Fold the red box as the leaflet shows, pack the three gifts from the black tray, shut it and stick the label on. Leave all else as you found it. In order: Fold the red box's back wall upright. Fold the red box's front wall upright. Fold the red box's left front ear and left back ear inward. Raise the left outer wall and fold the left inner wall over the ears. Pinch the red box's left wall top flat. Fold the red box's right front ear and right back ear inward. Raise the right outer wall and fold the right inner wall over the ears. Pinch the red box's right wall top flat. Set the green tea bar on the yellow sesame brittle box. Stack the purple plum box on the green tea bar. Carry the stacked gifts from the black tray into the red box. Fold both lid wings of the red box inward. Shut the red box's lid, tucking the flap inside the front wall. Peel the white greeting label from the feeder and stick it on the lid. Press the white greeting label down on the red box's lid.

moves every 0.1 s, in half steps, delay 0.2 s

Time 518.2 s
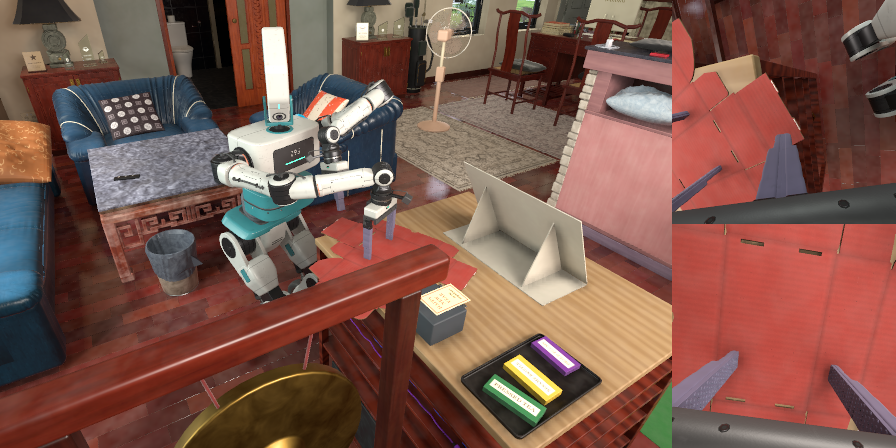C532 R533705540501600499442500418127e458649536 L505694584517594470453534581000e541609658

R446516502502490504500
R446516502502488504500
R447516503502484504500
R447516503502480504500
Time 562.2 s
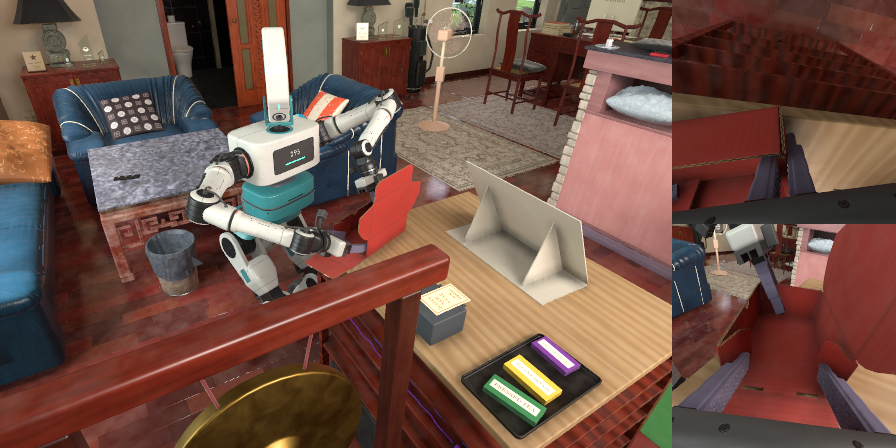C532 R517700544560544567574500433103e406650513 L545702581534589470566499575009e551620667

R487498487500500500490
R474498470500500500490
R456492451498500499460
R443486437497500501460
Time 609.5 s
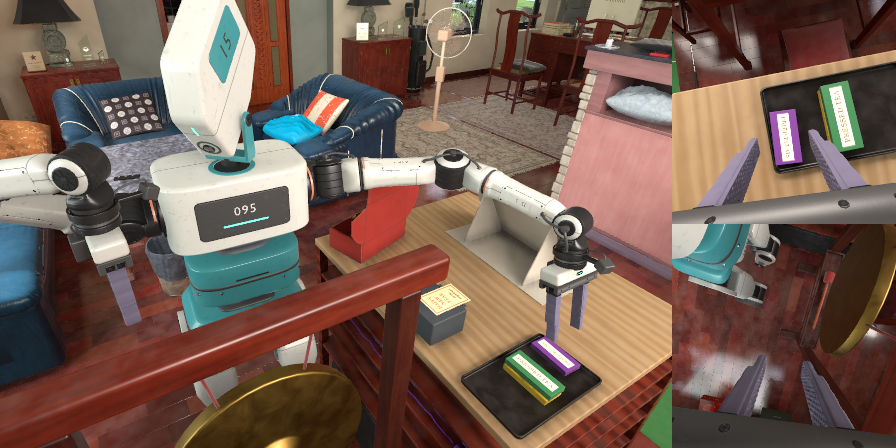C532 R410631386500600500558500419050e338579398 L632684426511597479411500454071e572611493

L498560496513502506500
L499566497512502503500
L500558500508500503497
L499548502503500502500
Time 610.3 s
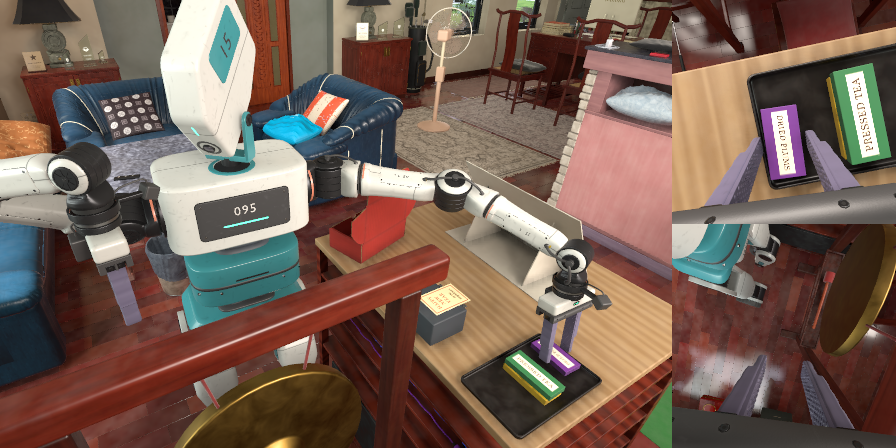C532 R410630387500600500558500419050e338579398 L632702425506599487411500455062e570620480

hold
L500504500500500500497
hold
L498504499500500500497
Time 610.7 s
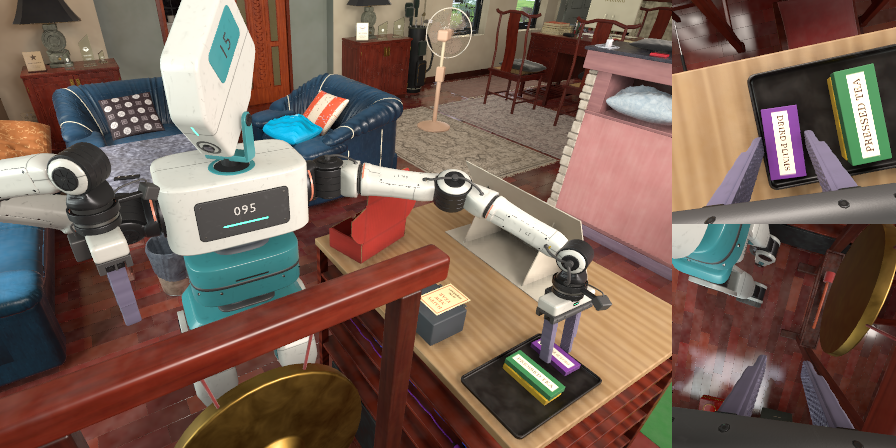C532 R410631387500600500558500419050e338579398 L632702425507599488411500455056e571620480

hold
L498504499499502502497
hold
L498504499499500502497
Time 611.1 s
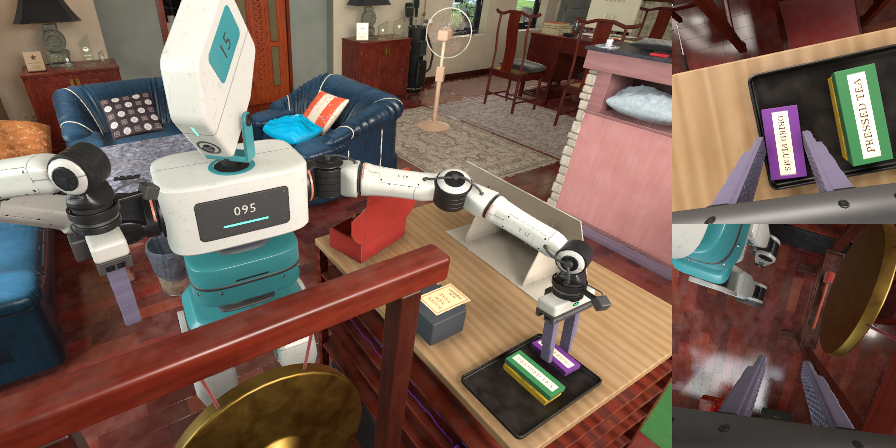C532 R410631387500600500558500419050e338579398 L632702425507599488411501455051e571620480

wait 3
L498494499
Re501500498 L498478499e501482503
L500462500
L500458500
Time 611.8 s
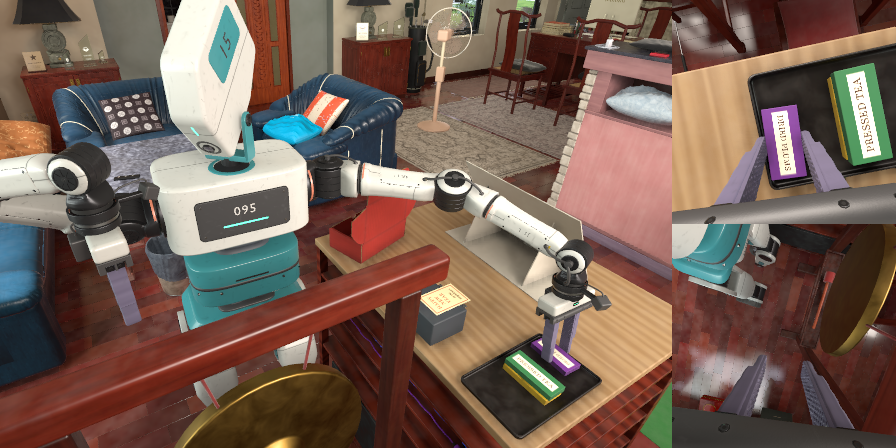C532 R411631387500600500558500419050e338579398 L632701425506599488410500456049e571618480

L500460500
L500460500
L500468500
hold
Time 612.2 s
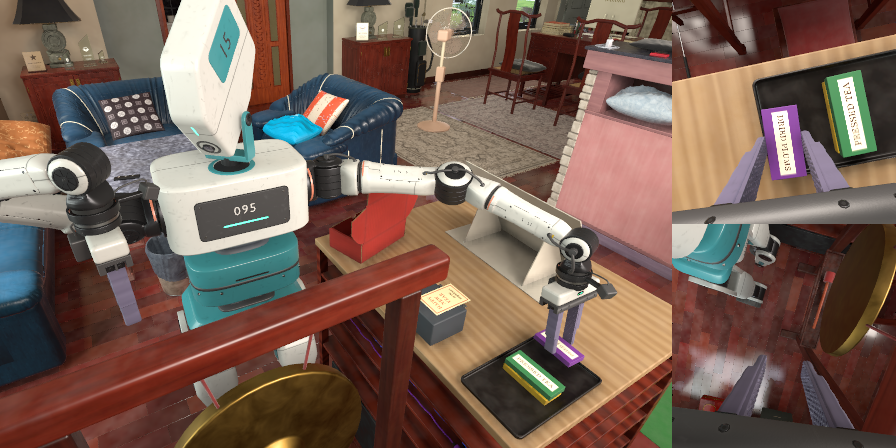C532 R411631387500600500558500419050e338579398 L632692425506599487410500455049e571614482

L500498500
hold
hold
L476502481500498500500
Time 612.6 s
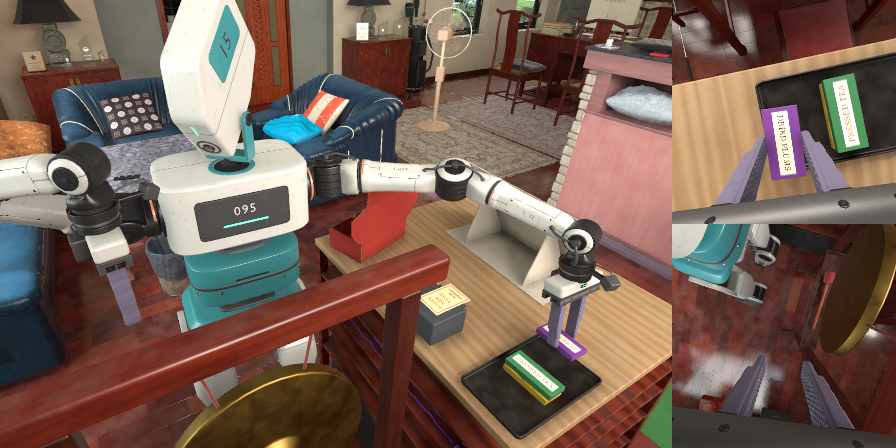C532 R411630387500600500558500419050e338579398 L632689425506599487410500455049e571613482

L455504462500496500500
L449504458500496500500
L450504459500494500500
L452506460500494500500
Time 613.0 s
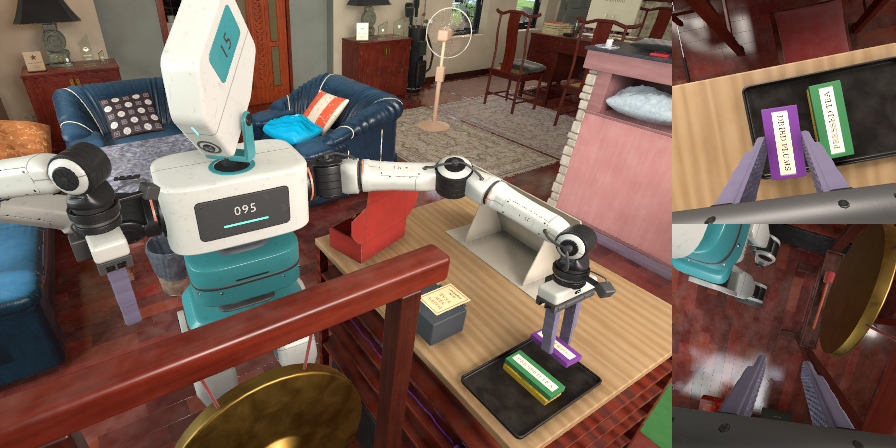C532 R410630386500600500558500419050e338579398 L623690418507599488412500453049e571612483

L454506461499496502500
L461510469
L471512475500498500500
L481516485
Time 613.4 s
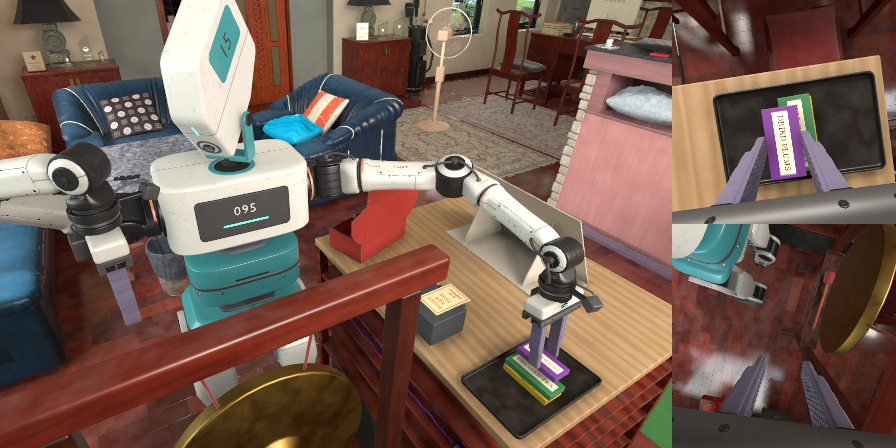C532 R410630386500600500558500419050e338579398 L614691410507599488413500450049e570611481

L490516493
L495510497
L498504499500500500519
hold
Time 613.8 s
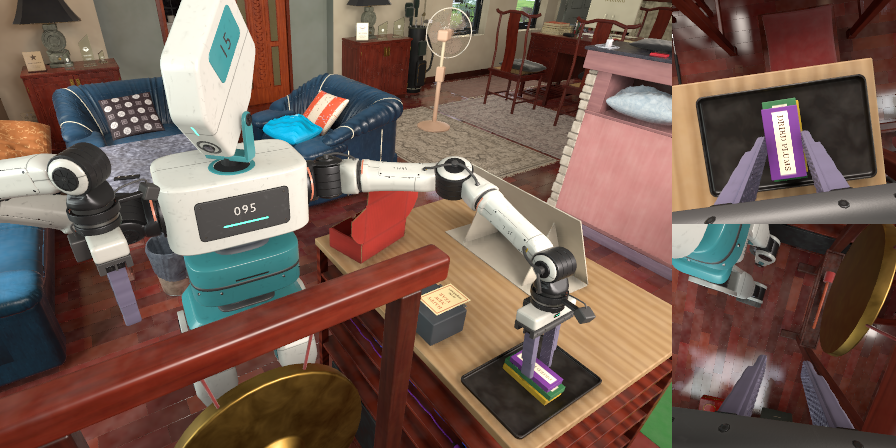C532 R410630387500600500558500419050e338579398 L612694408507599488414500450049e570611480

hold
hold
hold
hold
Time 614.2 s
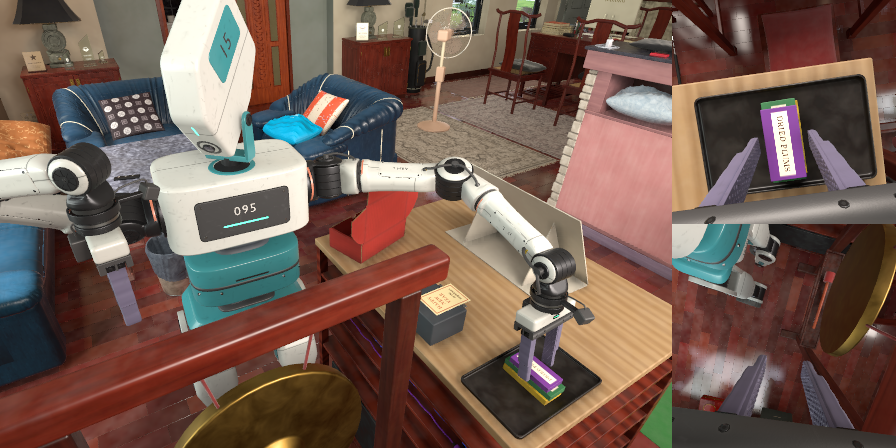C532 R411630387500600500558500419050e338579398 L612695408507599488414500450069e570612480

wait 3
L501500503
hold
L500500500
hold
L500502500
L500516500495500497500
L500532500489500495500
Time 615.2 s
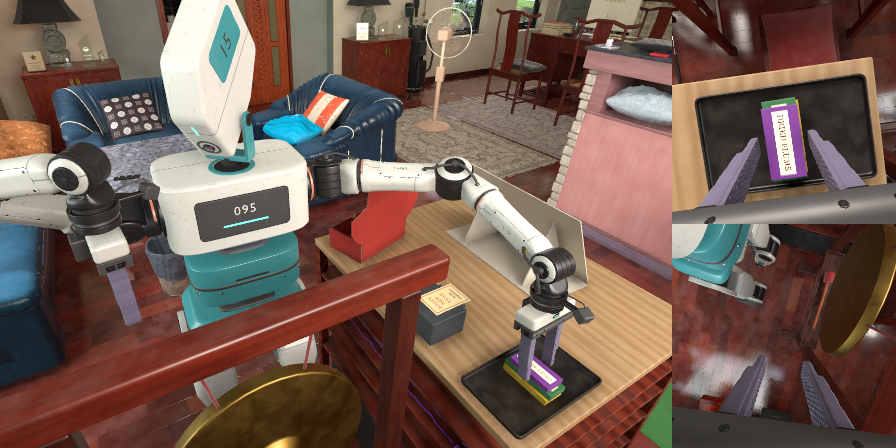C532 R410630387500600500558500419050e338579398 L612695408507599488414500450069e570612480

L498538499487500494500e505506528
L498534499489500495500
L498518499492500497500
hold
